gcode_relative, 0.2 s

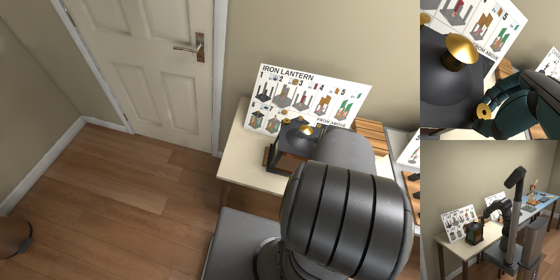R 413 -81 200, 0 0 -100, 82 -57 0, 19, tips 12 23 104, 20 55 105, 6 54 105. Base. Head 16 56. Camera 7 178 748, 54 15 -83, 28 -96 0

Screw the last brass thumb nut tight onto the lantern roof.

G91 G1 X-0.3 Y-0.3 Z-0.6 A-0.1 B0.0 C-21.8 S4.1
